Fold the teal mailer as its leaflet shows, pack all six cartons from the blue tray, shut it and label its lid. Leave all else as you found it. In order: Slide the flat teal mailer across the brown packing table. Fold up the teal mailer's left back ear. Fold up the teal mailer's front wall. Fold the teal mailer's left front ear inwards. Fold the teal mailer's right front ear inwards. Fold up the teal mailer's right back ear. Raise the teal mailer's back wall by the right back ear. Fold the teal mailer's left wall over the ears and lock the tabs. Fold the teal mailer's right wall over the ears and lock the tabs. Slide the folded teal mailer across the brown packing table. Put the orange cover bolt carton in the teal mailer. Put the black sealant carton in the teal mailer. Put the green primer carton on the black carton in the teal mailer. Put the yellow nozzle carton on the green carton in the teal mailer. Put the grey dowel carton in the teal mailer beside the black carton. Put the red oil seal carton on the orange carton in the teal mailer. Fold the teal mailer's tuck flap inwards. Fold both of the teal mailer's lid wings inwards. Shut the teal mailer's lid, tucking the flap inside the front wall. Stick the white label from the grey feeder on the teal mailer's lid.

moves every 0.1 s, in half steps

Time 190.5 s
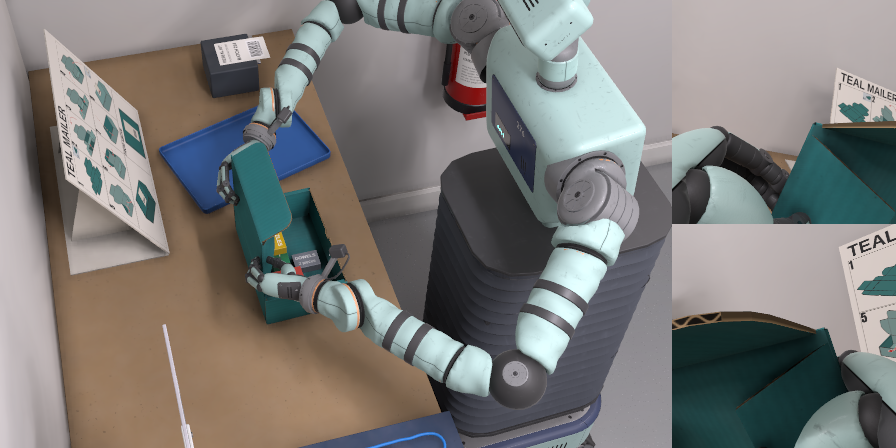C550 R466832548523537410404495473016t512526603i518553604m503555604e513801656 L478832510467537587594504534007t513467602i518448604m504448604e579816444

R501496496 L499496504t501492497i500506498
R501496496t501505500i500496500m500498500 L499496504t501490496i500507498m500503499
Rt501506499i500496500m500498500 Lt501488495i500508497m500503499
Rt501508498i500495498m500498499 Li499508497m500503499
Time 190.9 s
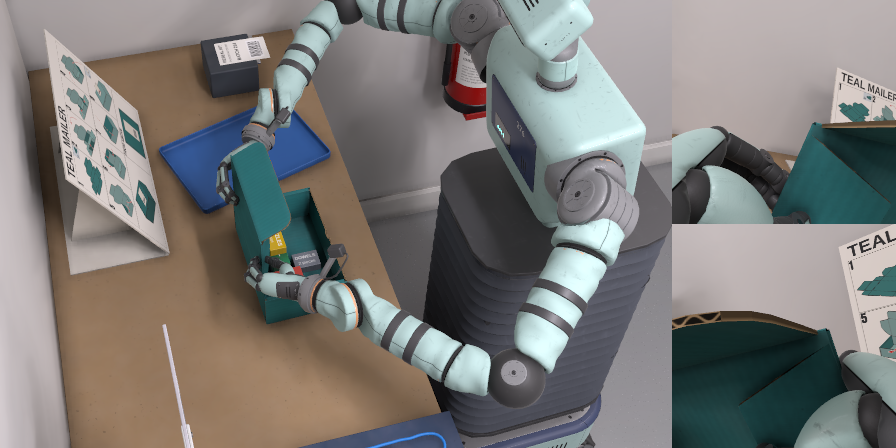C550 R465832548523537410404495473010t513529603i518550604m503552604e513801655 L477832511467537587594504534005t514467602i518450604m504449604e578816445

Rt501508497i499494498m500498499 L501496502t501487495i499509497m500504499
Rt501506498 Lt501491496i500506498m500503499
Rt500501500i500499500m500500501 Lt500497499i501502500m500501500
R502496501500502500500t500498501i501501501m500502501 L504496501500498500500t500501500i501499500m500498500
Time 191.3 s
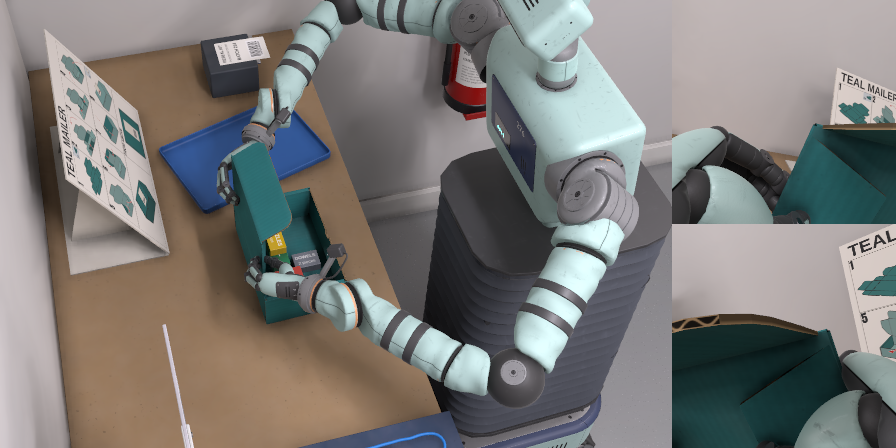C550 R465832548523537410404495474009t512529603i517550604m503551604e513801655 L477832511467537587594504534004t513467602i518450604m504450604e578816445

Rt500498500i501502500m500503500 L504496499500496500500t500502500i500498500m500497500
R504498501500502500500t500497500i500503500m500503500 Lt500502500i500498500m500497500
R504498501500504500500m500503500 L502496501500498500500t500502500i500498500m500497500
Ri500502500 L502498501500496500500i500498500
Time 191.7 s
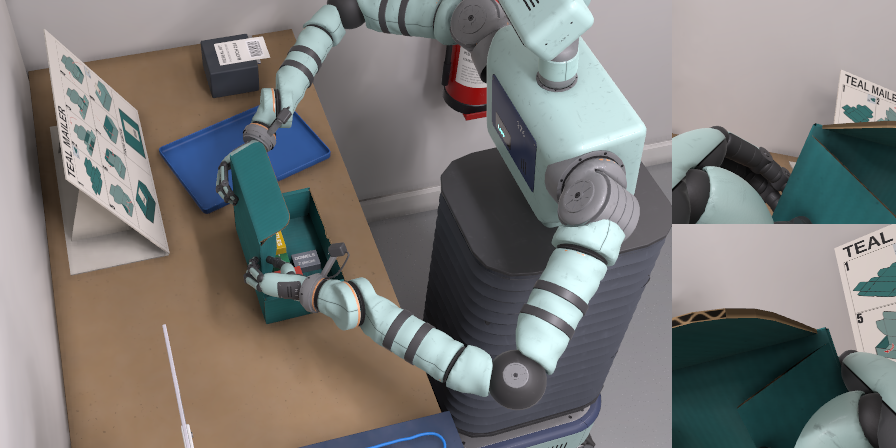C550 R465832548521537410403496476016t512526603i518553604m503555604e514804656 L477832510465537586593504536012t513470603i518446604m504446604e579818445

R503498503499502502500t501491501i500508501m500508501 L502498499t501511501i500491501m500492501
R503498505499504502500t501485501i500512501m500511501 L505498497502498501500t501519501i500487501m500489501
R502498507500504500500t501483501 L507498496500496500500t501521501
R504496509t500486500i500506500 L509498496t500518500i500495500
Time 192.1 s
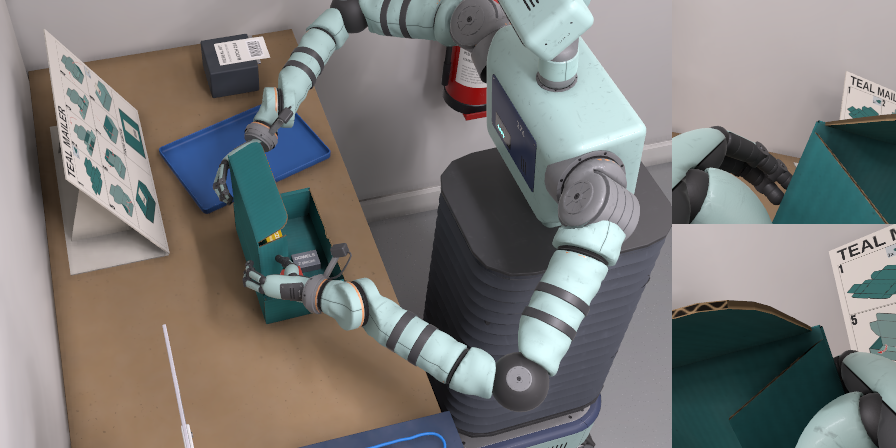C550 R465832549519537409403495478042t513510604i518564605m503565605e516808657 L478832509463537585592504538041t513489604i518434605m504435605e581820446

R506496508500502500500i500503500 L509496496499498502500t500512500m500498500
R506498508500504500500t500495500i500503500m500502500 L508498494502496501500t500509500i500498500m500497500
R503498511500504500500t500493499i500507500m500507500 L508498492500496500500t500509499i500494500m500493500
R500498515500504500500 L509498488500496500500
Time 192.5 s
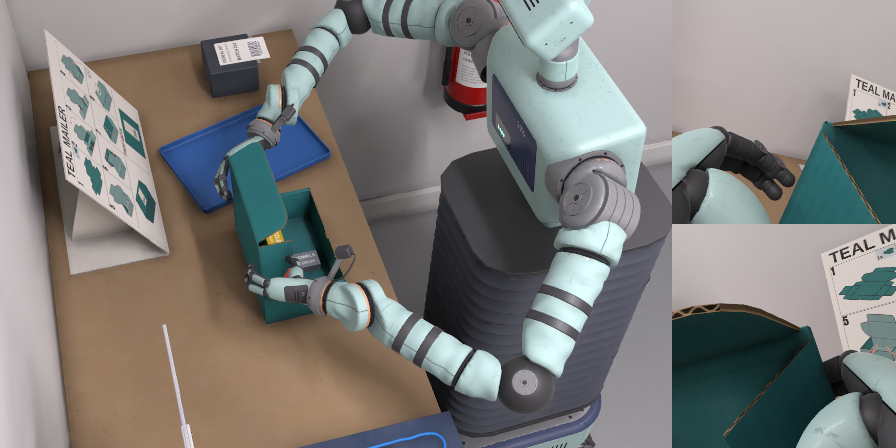C550 R465832551517537409402495480057t513500604i518570605m503570605e518810659 L480832507461537584591504541059t513501603i518430605m504430605e583822446

R500498516500506500500t500497500 L510498484500496500500t500499500
R497496520499506502500t500501500 L511496482500494500500t500493501
R496496524499506502500t500503501 L512496478500492500500t500492501
R494498530498508499500t499504501 L512498472502492501500
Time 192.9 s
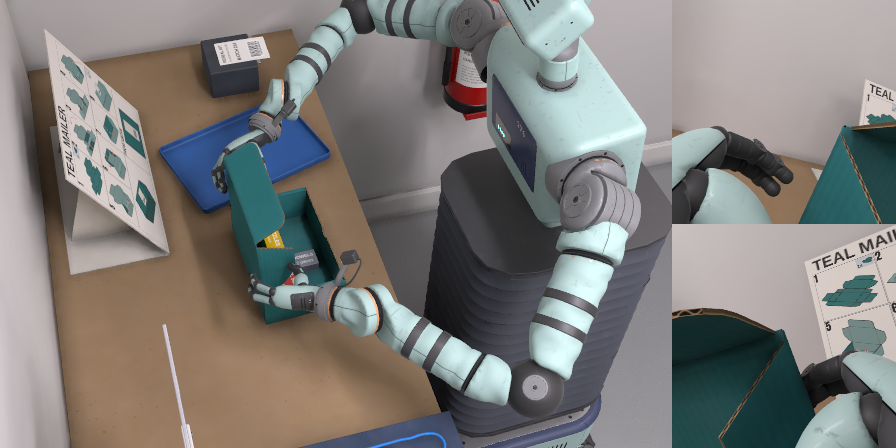C550 R464832556512537408401495485061t513499604i518572605m503573605e521812662 L482832503457537582589504545056t513496604i518428605m504428605e587823445

R489498543498512499500t499505501 L515498458501488502500
R485496556500516500500t499506500 L521496444499484502500
R486496562500518500500t500508501i500495500m500497500 L524496440500482500500
R486498560498518499500t501516500i499489499m500493499 L523498444502482501500
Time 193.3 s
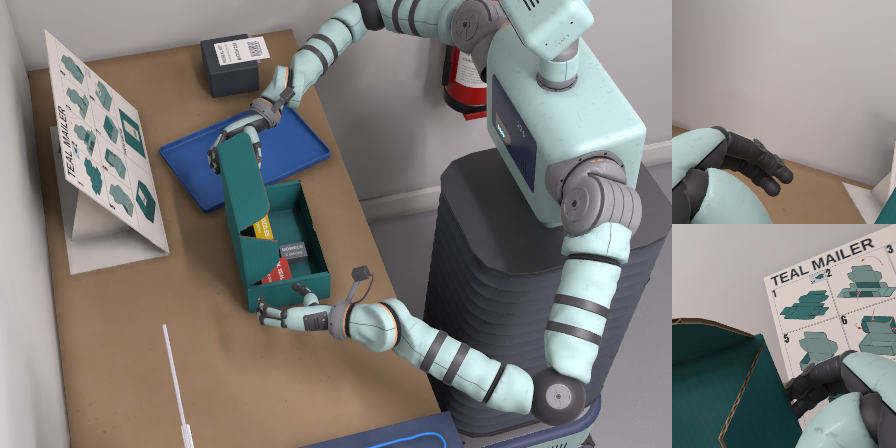C550 R460832568501537407400496497060t513501604i518573605m503574605e527814668 L485832490447536577583504556054t513495604i518428605m504428605e595826443

R492498537498512499500t501523500i499484499m501490499 L515498467502488501500
Rt501523499 L507498489
R500498500t501521499
Rt501520499i500487499m500492499
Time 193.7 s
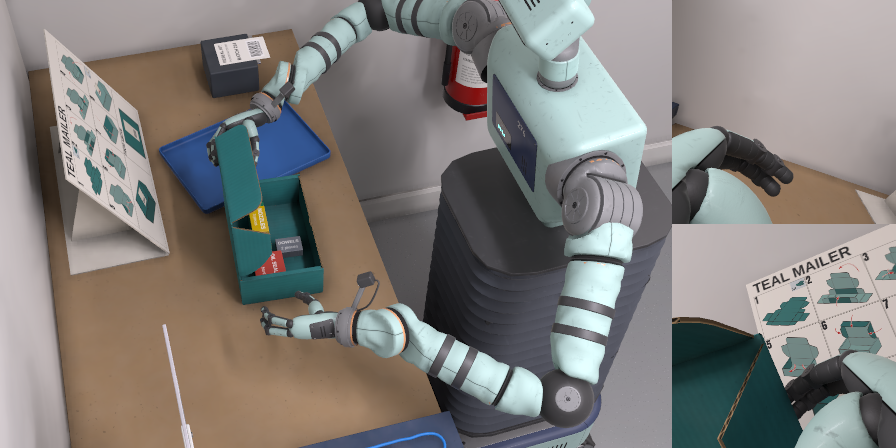C550 R459832572498536407400496500058t514501604i518572605m504572605e530815669 L487832487444536575581504558054t513495604i518428605m504428605e599827443

Rt500519499i500488499m500493499
Rt500518500i500489499m500494499 L498496506t500499500
Rt499517500 L478496529501504498500
Rt499516500i500490499 L455496552501508496500
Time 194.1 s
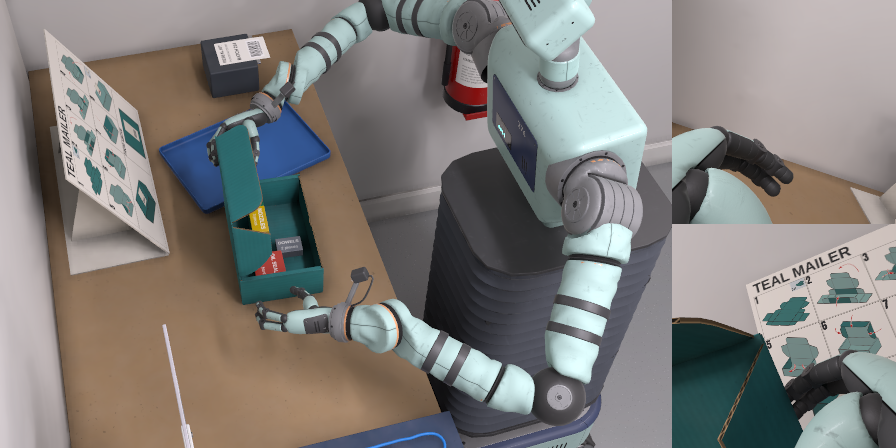C550 R459832572498536407400496501058t513501604i518572605m503572605e530816669 L483832492446536576582503557054t513494604i518428605m504428605e596828444

Rt500515500i500491500 L446496564500510494500e424490523
Rm500495499 L445496566500510494500e423486527
Rt500515500 L448496565502510494500
L454496564502510494500t500498500i500501500m500502500
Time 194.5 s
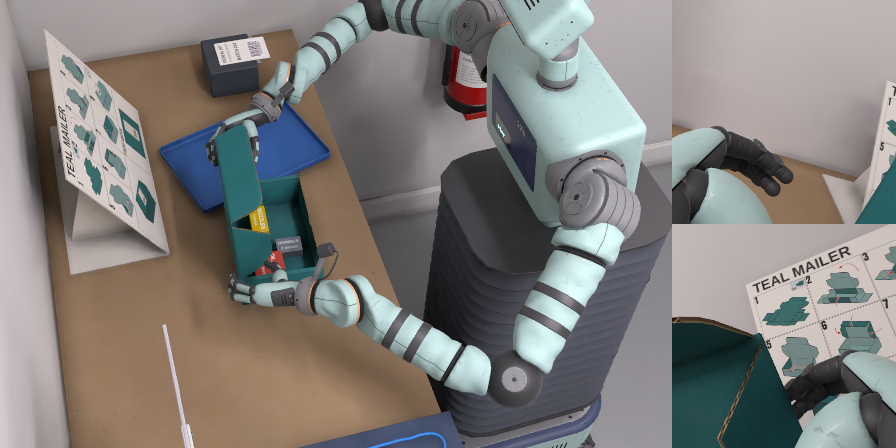C550 R459832572498536407400496500059t513501604i518572605m503573605e530816669 L471832506454537581587498550053t513494604i518428605m504428605e580826450

L470494560499512496500
L485496556501516498500
L492496547500518500500
L492496537500516500500t500496500i500503500m500502500
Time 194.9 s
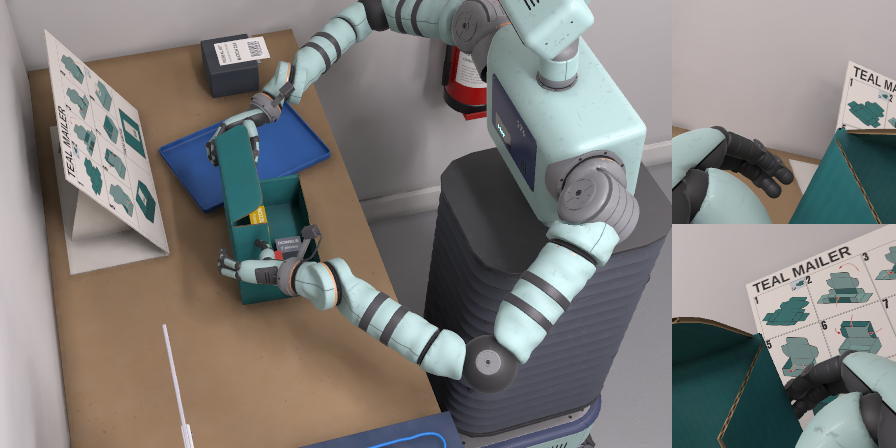C550 R459832572498536407400496500059t513501604i518572605m503573605e530816669 L467832518465538585592497539050t513492604i518429605m504429605e570822454

L493496527500514500500m500501500
L495496519500510500500t500491500i499506500m500502500
L498496516500508500500t501485499i499509500m500505500
L500496515500506500500t501479496i499513498m500508499
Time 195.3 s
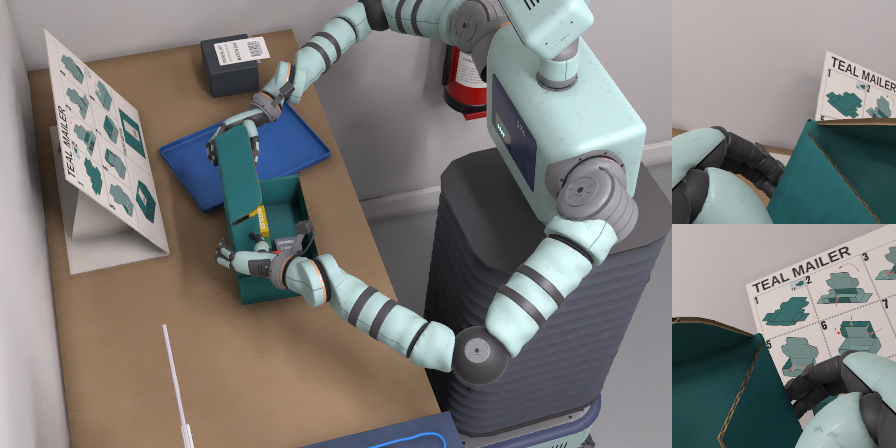C550 R459832572498536407400496500059t514501604i518572605m503573605e530816669 L466832522471538588595497532034t513482604i517437605m504433605e565817455

L499498510500504500500t501484497
L500496508500504500500t501491498i500507499m500506499
L502496509i500508499m500505500
L501496511499504502500t501495499i500509499m500505500e489486503
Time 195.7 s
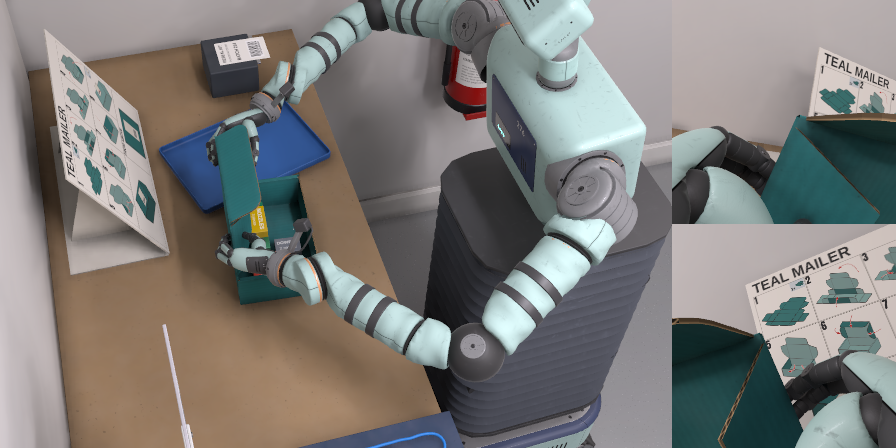C550 R459832572498536407400496500059t513501604i518572605m503573605e530816670 L465832524474538589595497530017t513472602i517443604m504441604e564815455

L499496512t501493499i500509499m500504500e487482503
L497496510500504500500t501491498i500508498m500504499e486484505
L497496510500504500500t501490497i500508498m500505499e486484505
L498496508500504500500t501490497i500509497m500505499e486484505
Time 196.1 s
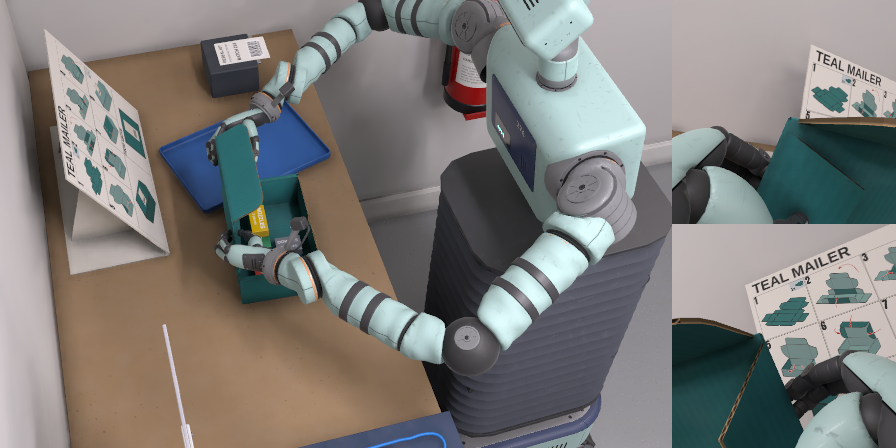C550 R459832572498536407400496501059t513501604i518572605m503573605e530816670 L464832526476538589596498527006t513466601i517449603m504447603e561811456

L500496508500504500500
L500496506t502492498i500508498m500503500
L498496506i500508498m500503500
L498496506t502491497i500509498
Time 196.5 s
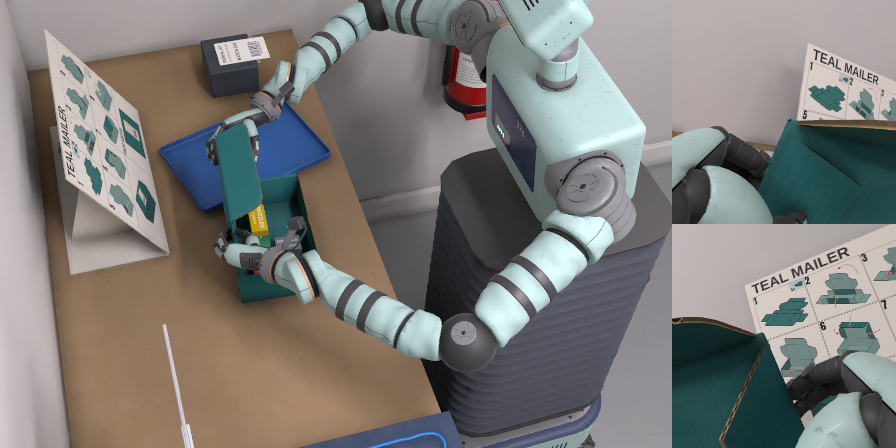C550 R459832572498536407400496501058t513502604i518572605m503573605e530816670 L463832526477538590597497525003t513466602i517451604m504449603e560810456

L500496506t502489496i500509497m500504499
L500496506i500510497
Lm500504499
Lt502488496
